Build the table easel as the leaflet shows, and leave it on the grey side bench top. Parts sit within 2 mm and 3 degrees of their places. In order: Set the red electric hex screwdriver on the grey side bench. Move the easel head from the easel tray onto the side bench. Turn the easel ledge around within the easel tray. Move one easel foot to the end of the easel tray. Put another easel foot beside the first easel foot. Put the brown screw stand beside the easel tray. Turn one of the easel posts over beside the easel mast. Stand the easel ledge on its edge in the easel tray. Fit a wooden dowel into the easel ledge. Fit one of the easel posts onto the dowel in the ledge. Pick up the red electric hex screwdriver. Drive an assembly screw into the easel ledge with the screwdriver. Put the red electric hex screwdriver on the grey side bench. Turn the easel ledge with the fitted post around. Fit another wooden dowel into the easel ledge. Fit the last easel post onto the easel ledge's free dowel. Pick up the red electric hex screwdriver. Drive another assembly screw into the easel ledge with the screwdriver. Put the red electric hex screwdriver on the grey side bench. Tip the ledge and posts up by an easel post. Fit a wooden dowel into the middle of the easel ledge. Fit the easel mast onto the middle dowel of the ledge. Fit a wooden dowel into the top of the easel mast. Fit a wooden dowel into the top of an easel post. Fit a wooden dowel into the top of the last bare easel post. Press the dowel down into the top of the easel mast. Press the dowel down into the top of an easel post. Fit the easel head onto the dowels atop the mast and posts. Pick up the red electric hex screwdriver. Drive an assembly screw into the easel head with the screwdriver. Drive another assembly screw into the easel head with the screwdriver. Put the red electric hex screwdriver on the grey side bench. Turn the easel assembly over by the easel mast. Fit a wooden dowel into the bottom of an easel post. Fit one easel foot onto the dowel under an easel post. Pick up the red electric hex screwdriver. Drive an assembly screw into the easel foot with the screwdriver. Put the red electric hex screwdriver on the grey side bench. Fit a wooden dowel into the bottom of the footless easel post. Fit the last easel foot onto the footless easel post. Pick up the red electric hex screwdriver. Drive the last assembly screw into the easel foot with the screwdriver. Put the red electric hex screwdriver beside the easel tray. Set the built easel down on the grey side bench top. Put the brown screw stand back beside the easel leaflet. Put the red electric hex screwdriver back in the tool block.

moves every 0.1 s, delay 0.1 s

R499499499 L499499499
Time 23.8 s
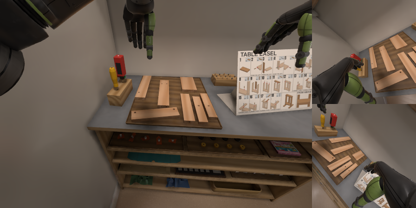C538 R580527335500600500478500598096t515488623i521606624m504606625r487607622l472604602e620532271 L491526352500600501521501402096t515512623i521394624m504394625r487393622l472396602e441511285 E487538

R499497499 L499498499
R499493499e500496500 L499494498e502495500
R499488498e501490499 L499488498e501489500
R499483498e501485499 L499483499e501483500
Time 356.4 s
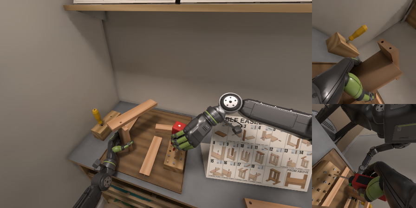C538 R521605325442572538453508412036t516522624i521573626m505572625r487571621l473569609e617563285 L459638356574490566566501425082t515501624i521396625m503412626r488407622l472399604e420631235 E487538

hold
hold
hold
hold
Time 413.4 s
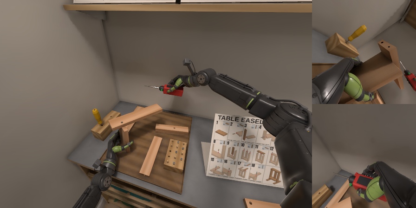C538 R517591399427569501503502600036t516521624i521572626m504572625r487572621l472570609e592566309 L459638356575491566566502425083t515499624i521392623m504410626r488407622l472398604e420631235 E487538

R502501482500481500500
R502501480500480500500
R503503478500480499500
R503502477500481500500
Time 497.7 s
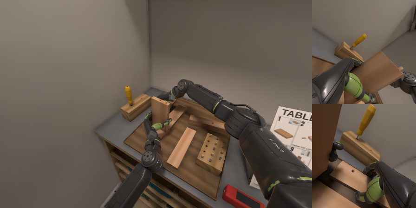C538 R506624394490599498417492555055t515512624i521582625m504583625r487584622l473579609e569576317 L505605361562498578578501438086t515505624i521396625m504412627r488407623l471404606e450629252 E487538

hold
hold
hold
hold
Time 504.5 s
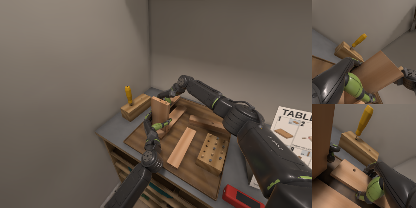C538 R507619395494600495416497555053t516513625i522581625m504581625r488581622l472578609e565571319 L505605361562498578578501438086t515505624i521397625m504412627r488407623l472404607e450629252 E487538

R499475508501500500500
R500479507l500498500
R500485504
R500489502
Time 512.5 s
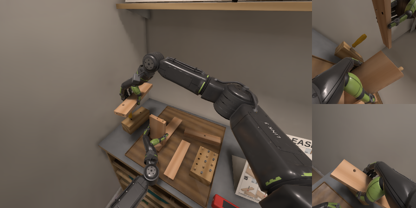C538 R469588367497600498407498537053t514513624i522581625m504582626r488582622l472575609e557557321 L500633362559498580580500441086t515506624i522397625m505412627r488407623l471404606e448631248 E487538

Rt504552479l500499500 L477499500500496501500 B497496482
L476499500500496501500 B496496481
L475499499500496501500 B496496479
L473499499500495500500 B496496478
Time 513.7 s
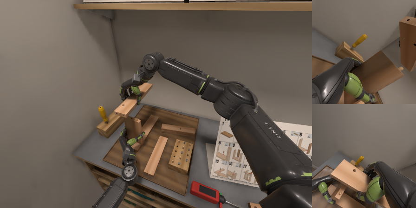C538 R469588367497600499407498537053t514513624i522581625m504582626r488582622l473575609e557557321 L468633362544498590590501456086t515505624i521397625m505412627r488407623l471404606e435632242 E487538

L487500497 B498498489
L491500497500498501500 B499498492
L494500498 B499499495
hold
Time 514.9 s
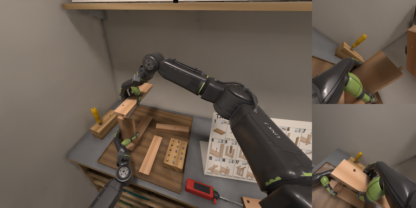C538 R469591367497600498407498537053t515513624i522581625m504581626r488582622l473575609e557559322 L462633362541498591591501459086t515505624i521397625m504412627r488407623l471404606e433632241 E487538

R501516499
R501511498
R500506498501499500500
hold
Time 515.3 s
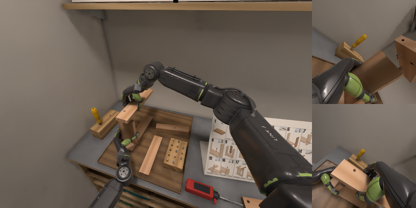C538 R470598367497600499407498537053t515513624i522581625m504581626r488582622l473575609e558562321 L462633362541498591591501459086t515505624i521397625m504412627r488407623l471404606e433632241 E487538

hold
R500498499
hold
hold
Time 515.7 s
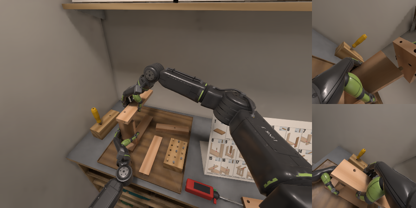C538 R470598367497600499407498536053t515513624i522581625m504581626r488582622l473575609e558563321 L462633362541498591591501459086t515505624i521397625m504412627r488407623l471404606e433632241 E487538

hold
hold
hold
R501499499
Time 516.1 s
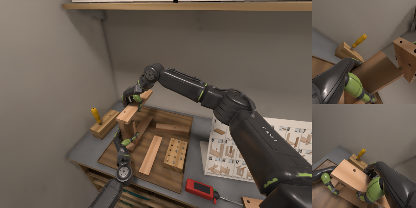C538 R470598367497600499407498536053t515513624i522581625m504581626r488582622l473575609e558563321 L462633362541498591591501459086t515505624i521397625m504412627r488407623l471404606e433632241 E487538

hold
hold
hold
hold
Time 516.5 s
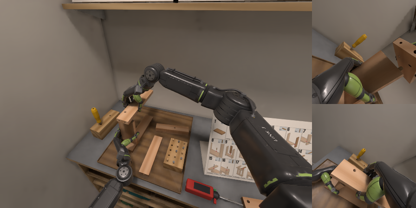C538 R470599367497600499407498536053t515513624i522581625m504581626r488582622l473575609e558563321 L462633362541498591591501459086t515505624i521397625m504412627r488407623l471404606e433632241 E487538

hold
hold
hold
hold
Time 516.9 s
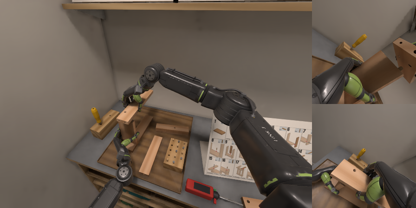C538 R470599367497600499407498536053t515513624i522581625m504581626r488582622l473575609e558563321 L462633362541498591591501459086t515505624i521397625m504412627r488407623l471404606e433632241 E487538

hold
Rt505553480m500482495l501500500
hold
R498501497501501499500
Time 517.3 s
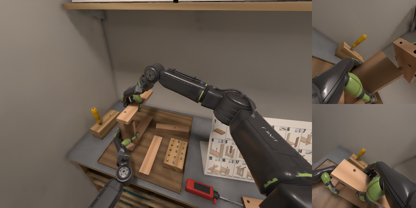C538 R470599367497600499407498536053t515513624i522581625m504581625r488582622l473575609e558563321 L462633362541498591591501459086t515505624i521397625m504412627r488407623l471404606e433632241 E487538

R496505496501502499500l499499500
R497506497
R499504498501501500500
R500502499
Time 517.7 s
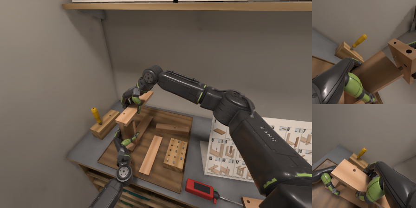C538 R469601367498600499408498538053t516513624i522581625m504581625r488581622l473574609e558564321 L462633362541498591591501459086t515505624i521397625m504412627r488407623l471404606e433632241 E487538

R500502499t504553479l500501500
R500503499
R500504498
R500503498
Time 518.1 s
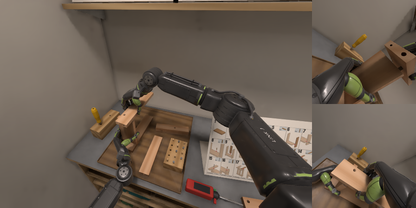C538 R469603367498600500408498539053t516513624i522581625m504581625r488581622l473575609e558565321 L462633362541498591591501459086t515505624i521397625m504412627r488407623l471404606e433632241 E487538

R499503498r500492499l500499500
hold
hold
hold
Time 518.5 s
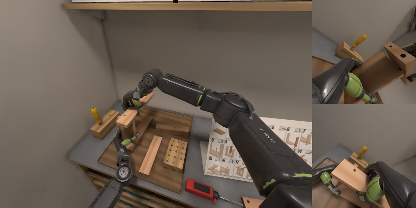C538 R469604367498600500408498539053t515513624i521581625m504581625r487581622l473574609e558565321 L462633362541498591591501459086t515505624i521397625m504412627r488407623l471404606e433632241 E487538

R499504498
R499507498501500499500
R499508498
R499510498501499499500
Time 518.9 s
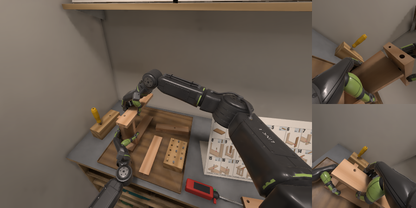C538 R469605367498600501408498538053t515513624i521581625m504581625r487582622l473574609e557565321 L462633362541498591591501459086t515505624i521397625m504411627r487407623l471404606e433632241 E487538

R500511498
R500511499
R500511499
hold
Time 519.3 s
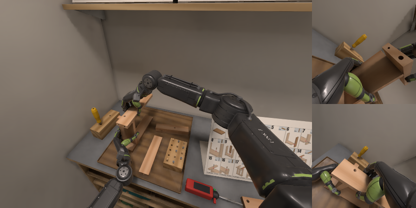C538 R468605368498600501407498537053t515513624i521581625m504581625r487581622l473574609e557566322 L462633362541498591591501459086t515505624i521397625m504411627r487407623l471404606e433632242 E487538

Rl500501500
hold
hold
hold
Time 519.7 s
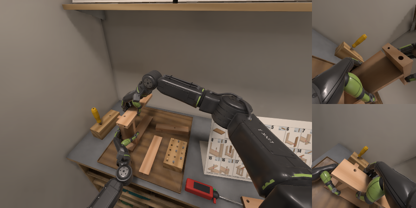C538 R468605368498600501407498537053t515513624i522581625m504581625r487582622l473575609e557566322 L462633362541498591591501459086t515505624i521397625m504411627r487407623l471404606e433632242 E487538

Rl500499500
hold
R501506498
R502502498500502499500
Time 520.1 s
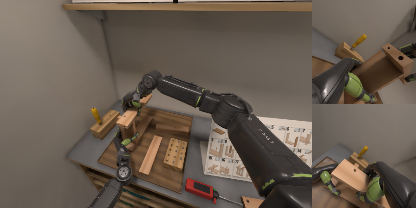C538 R468605367498600501407498537053t515513624i522581625m504581625r487582622l473575609e557566322 L462633362541498591591501459086t515505624i521397625m504411627r487407623l471404606e433632242 E487538

R502502498
R501503498500501500500t504546485i499474495m500485497r500493499
Rt501521497i499489499m500493499r500497500
Rt500499500i500501500m500501500r500501500l500501500
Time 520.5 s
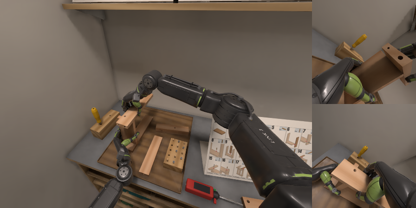C538 R469605367498600501408498539054t515512624i521581625m504582625r487582622l473574609e558566321 L462633362541498591591501459086t515505624i521397625m504411627r487407623l471404606e433632241 E487538

Rt500497500i500503500m500503500r500503500l500503500
Rt500496499i501504500m500504500r500505500l500506500
R501501499t501486499i500513500m500513500r500513500l498518498
Rt501490500m500511500r500509500l499518498
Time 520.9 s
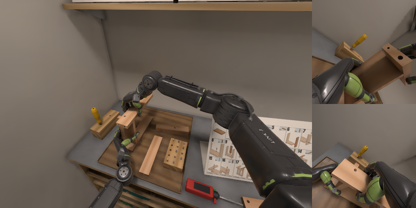C538 R469606367499600501408498539068t515505624i522588626m504588626r487589622l472584609e558566321 L462633362541498591591501459086t515505624i521397625m504411627r487407623l471404606e433632241 E487538

Rt500496500i499504499m500504499r500502499l500511498
Rt500503501i500496500m500496500l501501500
Rt500503500l501498501
Rt500502500r500499500
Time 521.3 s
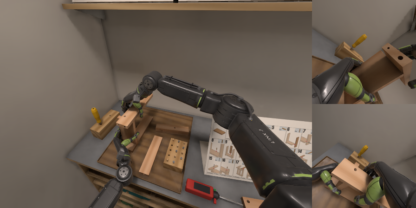C538 R469606367499600501408498539073t515502624i521591625m504591625r487591621l472593608e558566321 L462633362541498591591501459086t515505624i521397625m504411627r487407623l471404606e433632241 E487538

Ri500499500
hold
hold
hold
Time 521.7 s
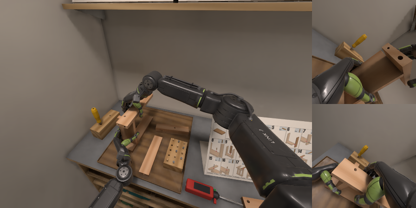C538 R469606367499600501408498539072t515503624i521590625m504590626r487591621l472593608e558566321 L462633362541498591591501459086t515505624i521397625m504411627r487407623l471404606e433632241 E487538

hold
hold
R500489499e499492501
R500478498e498486502
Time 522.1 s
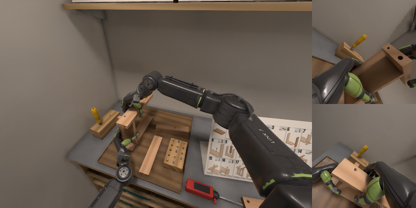C538 R469605367499600501408498539072t515503624i521590625m504590626r487591621l472593608e558565321 L462633362541498591591501459086t515505624i521397625m504411627r487407623l471404606e433632241 E487538

R501470496500499500500
R504469492499497500500t500506500i500495500m500495500r500495500l500495501
R510480481496492498500
R517492470493488497500t500505500i500495500m500495500r500495500l500494501
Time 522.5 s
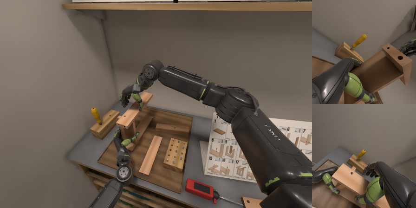C538 R471594363500600499406500533064t515507624i521586625m504586626r487587621l473588609e560560321 L462633362541498591591501459086t515505624i521397625m504411627r487407623l471404606e433632241 E487538

R520499464492485497500t500505500i500495500m500495500r500495500l500495500
R521500463492484497500t500505500i500497500m500498499
R522503464492484496500t501522497i499489499m500494499l500499500e515504497
R522504465491484496500t500509500i500495500m500497500e513504497 Lt500447497m500513498l499504502
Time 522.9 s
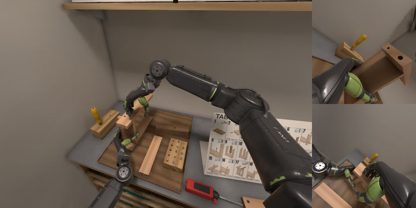C538 R481594347506599488401508510048t515517624i521579625m504581625r487582621l473583609e568561320 L462632362541498591591501459086t515505624i521397625m504411627r487407623l471404606e433632241 E487538

R523507467491484496500t500495500i500502500m500500501e511507497
R523509470491484496500t499489501m500502500e512507496
R525512473491483496500 Ll500507503
R526514475491483496500i500501500
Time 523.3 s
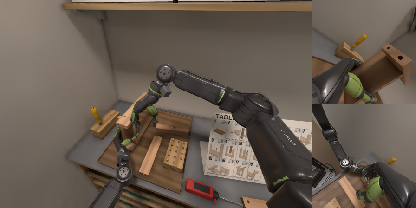C538 R492598334516596479402513484052t515514624i521581625m504581625r487582621l473584609e573564318 L462633362541498591591501459086t515505624i521397625m504411627r487407623l471403607e433632241 E487538

R527516477491484496500
R527517479492484497500
R527518481492484496500
R528519481492484496500
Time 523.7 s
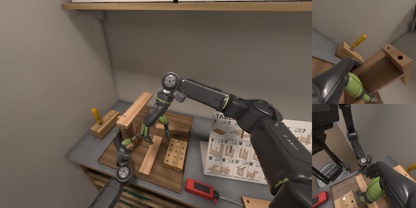C538 R504606325527592473410514459053t515513624i521581625m504581625r487582621l473584609e577570316 L462633362541498591591501459086t515505624i521397625m504411627r487407623l471404607e433632241 E487538

R528519481492484496500
R528519481492484496500
R527519481491484496500
R528519481491484496500
